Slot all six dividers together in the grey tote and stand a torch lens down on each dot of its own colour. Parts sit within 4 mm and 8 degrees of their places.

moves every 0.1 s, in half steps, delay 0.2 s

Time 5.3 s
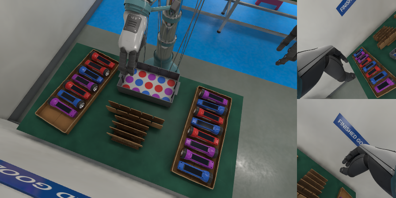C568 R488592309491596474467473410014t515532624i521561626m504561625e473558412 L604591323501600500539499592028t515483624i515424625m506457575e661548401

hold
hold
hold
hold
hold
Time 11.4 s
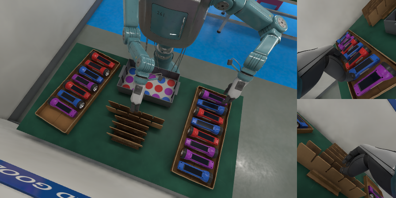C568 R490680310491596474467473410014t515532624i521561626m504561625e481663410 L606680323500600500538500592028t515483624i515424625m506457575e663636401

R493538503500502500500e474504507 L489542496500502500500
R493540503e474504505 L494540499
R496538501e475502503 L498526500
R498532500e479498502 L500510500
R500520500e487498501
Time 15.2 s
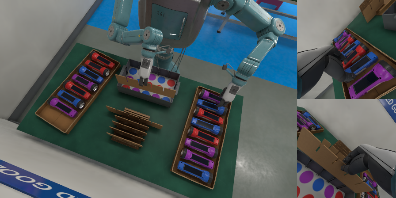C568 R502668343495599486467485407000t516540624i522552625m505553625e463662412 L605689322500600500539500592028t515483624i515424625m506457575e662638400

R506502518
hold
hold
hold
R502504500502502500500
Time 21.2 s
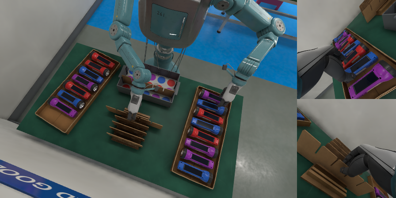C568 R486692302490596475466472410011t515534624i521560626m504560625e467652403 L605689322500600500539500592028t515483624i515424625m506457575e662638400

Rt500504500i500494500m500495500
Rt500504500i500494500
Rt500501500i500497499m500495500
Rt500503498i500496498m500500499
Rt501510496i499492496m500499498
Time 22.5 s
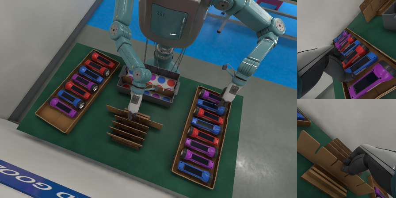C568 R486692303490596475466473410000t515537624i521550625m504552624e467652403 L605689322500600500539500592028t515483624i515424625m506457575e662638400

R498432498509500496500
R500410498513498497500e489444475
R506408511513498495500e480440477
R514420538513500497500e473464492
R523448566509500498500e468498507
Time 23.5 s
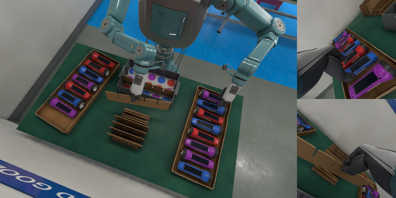C568 R493667323495599486466485407000t514537624i521549625m504553624e456647405 L605689322500600500539500592028t515483624i515424625m506457575e662638400

R538504598e485514515
R536502598e478492508
R536502598t504517494e476476499
R536504598502498500500e480468490
R535504587e491468486
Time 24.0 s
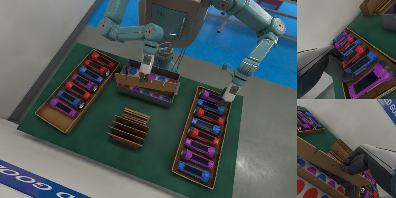C568 R503667349495599486467485407000t514537624i521549625m504553624e451649408 L605689322500600500539500592028t515483624i515424625m506457575e662638400

R526502569e494458480
R517502545e496456483
R508502520e496474489
hold
hold
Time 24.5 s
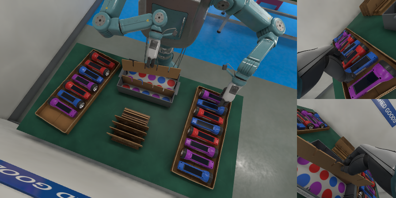C568 R509668366494599486467485407000t514537624i521549625m504553624e449640404 L605689322500600500539500592028t515483624i515424625m506457575e662638400

hold
hold
hold
R500502498502506498500e501490496
R501506496505510497500e504482491
R501508494507516495500t504517494i500496498e507476487
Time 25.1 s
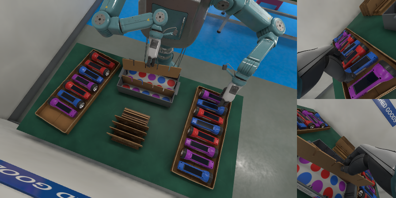C568 R510668367495599487467486407000t514537624i521549625m504553624e450639404 L605689322500600500539500592028t515483624i515424625m506457575e662638400

R501510494509518496500e511478486
R501506496509516496500e510480490
R500504498507512497500
R500502498
hold
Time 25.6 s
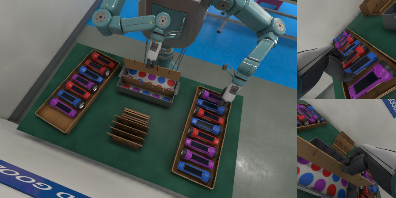C568 R510670366497600494454494411000t515537624i521549625m504553624e452634401 L605689322500600500539500592028t515483624i515424625m506457575e662638400

hold
hold
R500502500t502517494i499492496m500497499
R500508500
R500512500500500502500
R500516500
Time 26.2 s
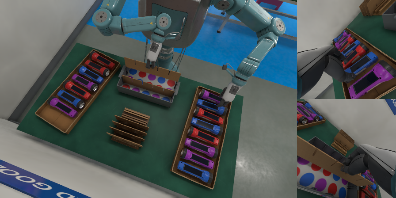C568 R510671365497600495453494412000t514537624i521549625m504553624e452635401 L605689322500600500539500592028t515483624i515424625m506457575e662638400

R500520500
R500524500
R500526500
R500528500
R500522500
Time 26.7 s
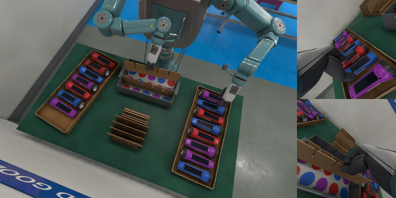C568 R510676365496600495453494412000t514537624i522548625m504553624e452637402 L605689322500600500539500592028t515483624i515424625m506457575e662638400

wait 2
R500500500
hold
R500498500
R500486500e498480491
R500472500e497458485
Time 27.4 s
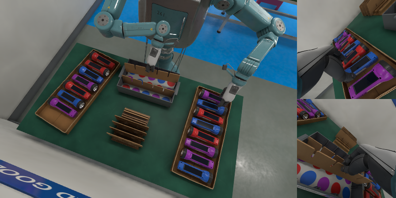C568 R510679365496600495453494412000t514537624i522548625m504553624e452639403 L605689322500600500539500592028t515483624i515424625m506457575e662638400

R500464498e497448485
R500462500e499448487
R500464500e498448489
R500468500e500452492
R500480500e497470495
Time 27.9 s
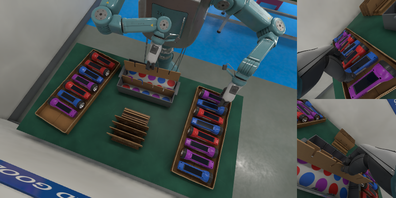C568 R510672365496600495453494412000t514537624i522548625m504553624e451627399 L605689322500600500539500592028t515483624i515424625m506457575e662638400

hold
hold
hold
hold
R500502500500502500500
R500508500502506502500
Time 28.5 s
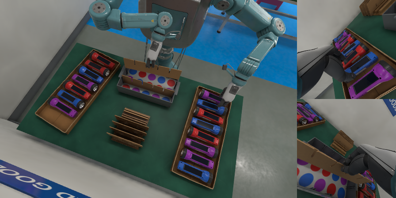C568 R510668365496600495453494412000t514537624i522548625m504553624e451623399 L605689322500600500539500592028t515483624i515424625m506457575e662638400

R500512500502508502500
R500514498502508502500
R500512498502508502500
R500512500
R500516500
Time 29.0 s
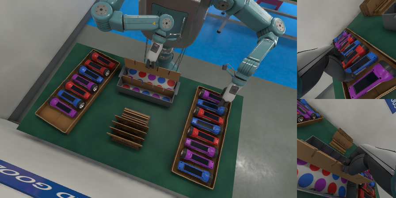C568 R510671365494600497447494415000t514537624i522548625m504553624e454625398 L605689322500600500539500592028t515483624i515424625m506457575e662638400

R500522500
R500528500
R500532500
R500526500
hold
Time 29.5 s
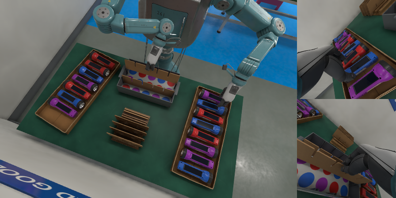C568 R510677365494600497447494415000t514537624i522548625m504553624e454628398 L605689322500600500539500592028t515483624i515424625m506457575e662638400

R500504500
hold
R500500500500500498500
hold
R500502500
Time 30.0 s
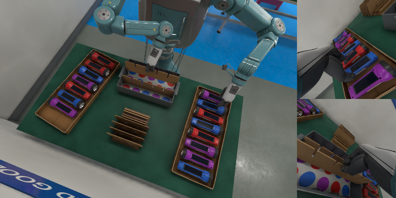C568 R510679365494600497447494415000t514537624i522548625m504553624e454629399 L605689322500600500539500592028t515483624i515424625m506457575e662638400

R500518500
R500534500
R500544500
R500546500
R500544500
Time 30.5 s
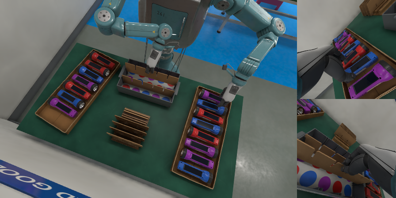C568 R510685365495600497447495415000t514537624i522548625m504553624e454633399 L605689322500600500539500592028t515483624i515424625m506457575e662638400

R500538500
R502522500
hold
R500500500
hold
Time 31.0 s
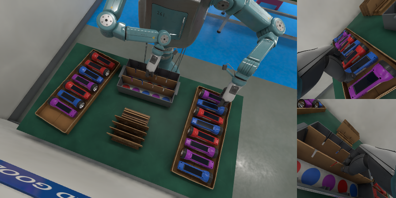C568 R510693365495600497447495415000t514537624i522548625m504553624e455637400 L605689322500600500539500592028t515483624i515424625m506457575e662638400

hold
Rt501509497i499497499m500498499
R500498500t500499500i500501500m500499500
Rm500501500
R500492500t500499500i500502501m500502500
R498470500t500499499i500503501m500503500
R493448492498498502500t500499499i500504501m500504500
R475452464493494503500t501495500i500507500m500506501e476460499
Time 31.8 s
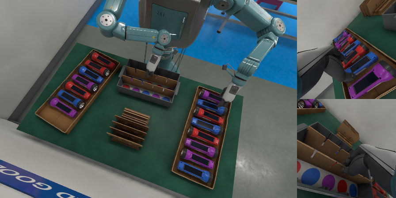C568 R510690365495600497447495415003t513534625i521549625m504555624e454636400 L605689322500600500539500592028t515483624i515424625m506457575e662638400

R453470433491490504500i500514501e462458506
R439480411487490503500t502502499i500511500e456466513
R431488401487490505500t502512498e458474516
R433488402487488505500t502513498e464478515
R434486404485488505500t502514497e468482516
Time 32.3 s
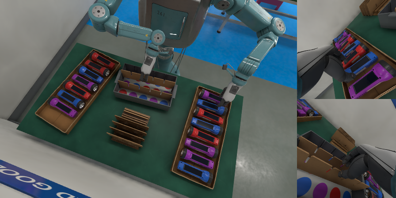C568 R499682349492599489454486412025t514521626i521561626m504561625e446627402 L605689322500600500539500592028t515483624i515424625m506457575e662638400

R434488406485488505500t502515497e472486515
R434490408485488505500t502517497e479490512
R441494420487490503500t501517497e486492507
R454496437489492504500t501518496e493498505
R471498463t501517496
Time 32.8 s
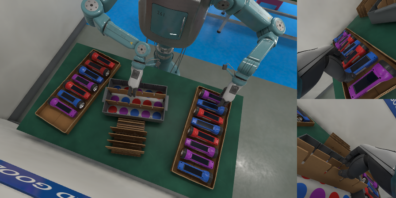C568 R484679326491597477465475410021t516525625i521562626m504561625e440623405 L605689323500600500539500592028t515483624i515424625m506457575e662638400

R485500483t501516496
Rt500514496
hold
Rt500510497
Rt500509498
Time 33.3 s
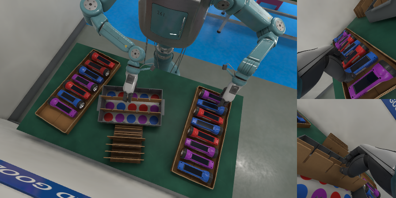C568 R481679322490596474467473410013t516534623i521562626m504561625e440623405 L605689322500600500539500592028t515483624i515424625m506457575e662638400

Rt500508498 B506503500
Rt500507498 B519509501
B533516501
Rt503508498 B542520501
Rt507509499 B544521502
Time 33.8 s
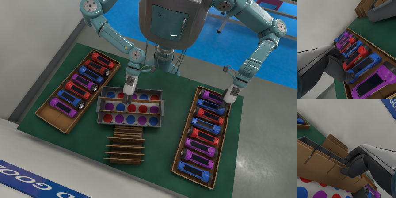C568 R482677315490596474467472410016t510530624i521562626m504561625e440623397 L606689315500600499539500592028t515483624i515424625m506457575e663638391

Rt510508499 B538518502
Rt513509499 B526513501
Rt517516499
Rt524525498
Rt529530497
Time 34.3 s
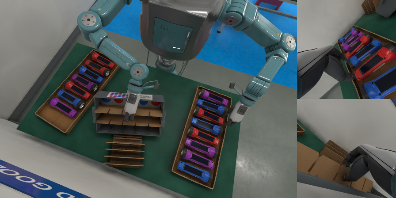C568 R484674296489597477467474409031t496515623i521562626m504561625e442620377 L608689296500600500539500592028t515483624i515424625m506457575e665638373

Rt531532496
Rt529533494
Rt530534493
Rt531535492
Rt533534491
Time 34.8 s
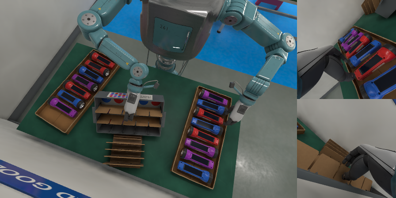C568 R483674297489597477468475409025t501521624i521562626m504561625e442620378 L608689297500600500539500592028t515483624i515424625m506457575e664638374

Rt533533490
Rt533530490
R500506490502500500500t532531489i500499500
Rt532531489
R503510484t524528488
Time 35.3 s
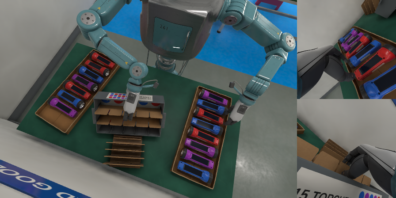C568 R483673298489597480468478408019t514528625i521561626m504563626e442619378 L608689297500600500539500592028t515483624i515424625m506457575e664638374

Rm501495497
Rt511520490m501493497
Rt507517492i500496498m500491496
Rt504513494m500489496
Rt502511496i499495498m500489495
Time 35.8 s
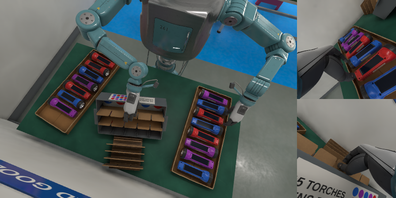C568 R483672297490597479469476408011t532540621i522564626m505567627e441619378 L608689296500600500539500592028t515483624i515424625m506457575e665638374

Rt500509497i499494498m500488495
Rt498508498m500488495
R499502496500500500500t496507498m500489496
R498504498t495507498m500490496
Rt494505499i500499500
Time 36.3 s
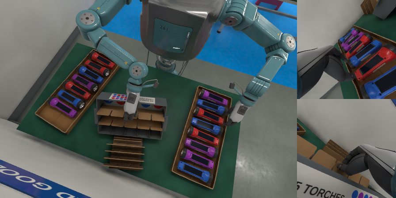C568 R484672296490597478470476408007t529537622i521559624m504560624e441619378 L608689296500600500539500592028t515483624i515424625m506457575e665638374

Rt493502500i500502501m500496498 L500500500
Rt492500501m500496499
Rt493498501i500502501m500498499
Rt491498501m500500501
Rt492497501m500504502
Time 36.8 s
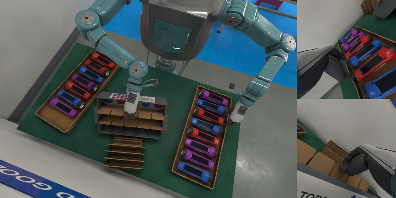C568 R484671296491597477469476408005t521537623i521560625m504554623e441619378 L608689296500600500539500592028t515483624i515424625m506457575e665638374

Rt492497501m500506502
Rt494497500
Rm500503501
Rt498500500
hold
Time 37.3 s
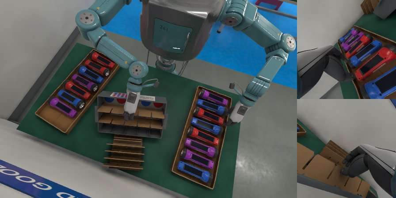C568 R484671297490597478469476408017t512528625i521561625m504560625e441619378 L608689296500600500539500592028t515483624i515424625m506457575e665638374

Rt500503500
hold
Rt501506499
Rt502506499 L498490498502500500500t500495500i500505500
Rt502506499 L498464498504498501500
Rt502506499 L498436498507496504500t500495500i500505500
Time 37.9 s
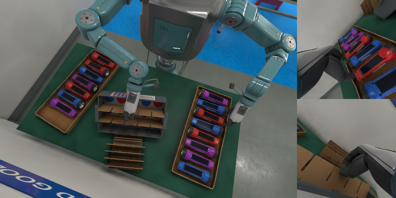C568 R484671297490597478469476408019t512527625i521561625m504561625e441619378 L608689296500600500539500592028t515483624i515424625m506457575e665638373

Rt502506499 L495412497511492506500t500499500i500501500
Rt502506499 L484414497513492507500t500496499i500504499m500500498
Rt503506499 L474440497513494507500t500499500i500501500m500500499e499440467
L472464498511492504500t500499500i500502500e492472470
L470472498511492504500t500497500i500503500m500500498e482520470
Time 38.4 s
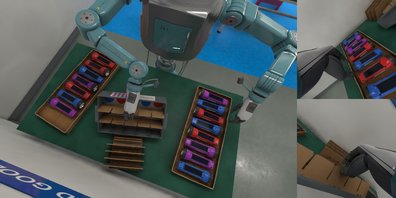C568 R484671297490597478469476408016t514530625i521561625m504561625e441619378 L605671296496600508534494594018t515477624i516430625m506457574e665625367

L462474498513494507500t500499500i499500500m500500501e471552465
Rt502503499 L440476495516492510500t500496499i500504499m500500499e448568446
L413480496520488510500t500501500i500499500m500500502
Rt502502499 L396482496522486511500
Rt502502500 L394482498524486511500
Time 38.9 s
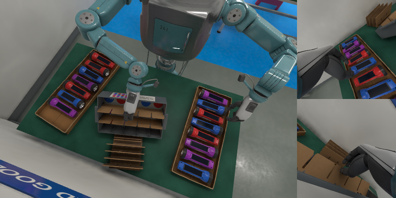C568 R483671297490597478469476408014t515532624i521561625m504561625e441619378 L593663297488597520528483595014t515474624i515433625m506457573e654637355

Rt502501500 L396484498524486513500
L396486498524484513500
L398486499524484513500
L398486499524486513500e421500457
L398486499522486513500e429488460
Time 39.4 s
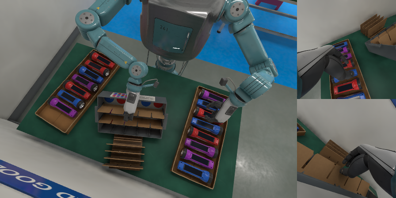C568 R483671297490597478469476408016t515530624i521561625m504561625e441619378 L565659298474589539517465592017t515476624i516431625m506457574e631644338

L398486501522486513500e432482465
L398488501524484513500e428488472
L399492503524484513500
L403510514518488510500
Rt503503500 L411528526515492507500
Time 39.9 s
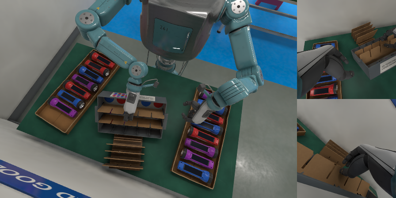C568 R483671297490597478469476408016t515530624i521561625m504561625e441619378 L538654299459575552511447584017t515476624i516431625m506457574e611642330

L434536533509494506500
L459536530
L482524519
L493510505
hold
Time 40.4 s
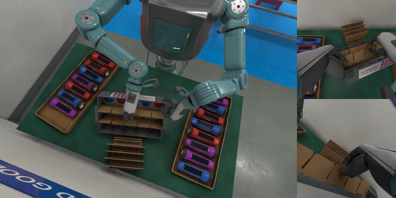C568 R483671297490597478469476408016t515530625i521561625m504561625e441619378 L520661306452567556509440580017t515476624i516431625m506457574e602647331

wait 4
L501502496
hold
hold
hold
L495510505504500499500t500496500i500504500
L489520514506500499500
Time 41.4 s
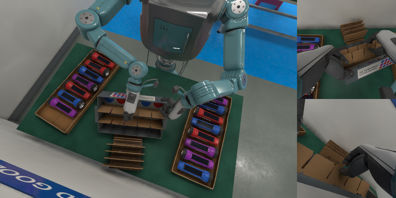C568 R483671297490597478469476408016t515530625i521561625m504561625e441619378 L519661306452567556509440580017t515476624i516431625m506457574e602647331

L484524519t500499500i500501500
L484524519504500501500t500496499i500503499m500500498
L484522517t499500500i499500500m500499500
L485520515t500497499i500504499m500500499
L490512510t500498500i500503500m500500497
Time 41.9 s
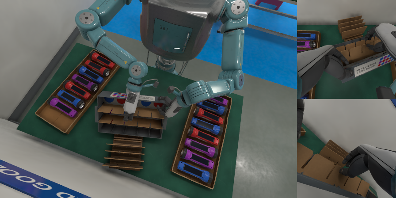C568 R483671297490597478469476408016t515530625i521561625m504561625e441619378 L516666311452565558509437577011t515471624i515435625m506457573e600651333

hold
L500502498t500498500m500500497
Lt500502501i500498501m500500502
Lm500501503
Lt500497500i500503500m500500504
Lt500495500i500505500
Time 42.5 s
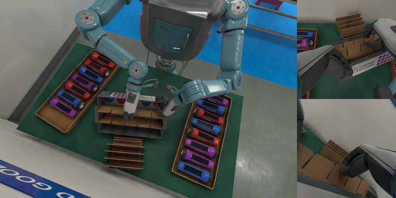C568 R483671297490597478469476408016t515530625i521561625m504561625e441619378 L515668312452565558509437577009t515470624i516436625m506457571e600652333

Lt500495500i500505500
Lt499496500i500505500
Rt502503500 Lt500496500i501505500
Lt500496500i501506500
Lt500496500i501505500
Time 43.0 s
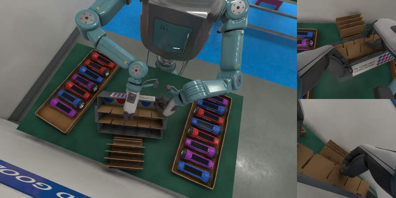C568 R483671297490597478469476408016t515530625i521561625m504561625e441619378 L515668312452565558509437577001t515465624i516442626m506457574e600652333

Li500505500
Lt501494498i501507497m500500499
Lt502484494i503516493m500500497
Lt503475489i505523488
Lt503475488m500500497
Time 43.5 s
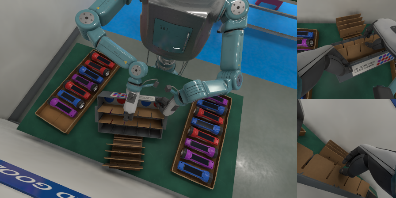C568 R483671297490597478469476408016t515530625i521561625m504561625e441619378 L515668312452565558509437577000t515463625i517448626m506457574e600652333

Li504521488m500500497
Lm500500497
Lt503478490m500500497
Rt502502499
Lt502478490m500500497
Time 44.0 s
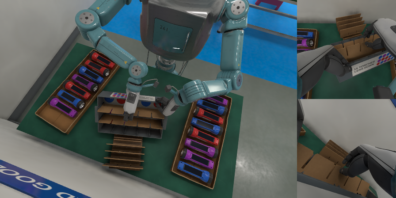C568 R483671297490597478469476408015t515530625i521561625m504561625e441619378 L515668312452565558509437577000t516460623i517448625m507457569e600652333

hold
Lm500500497
R498506498t502497500i500504500m500504500
R498490498t502496500i500505500m500505500
R498468498t502495500 Lm500499498
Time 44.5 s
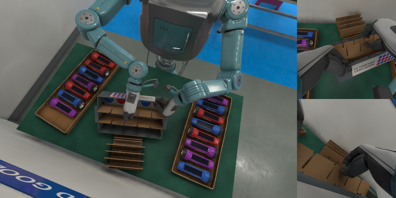C568 R483671297490597478469476408017t515530624i521561625m504562625e441619378 L515668312452565558509437577000t515461623i517448625m507456564e600652333

R498452500t500497500
R492450500502498500500t499501500
R476468499506496499500t498503500 L501502506496500501500
R457488499509492496500e473482521 L501506515492500500500
R447506499511490496500t499501500 L503512525485500501500
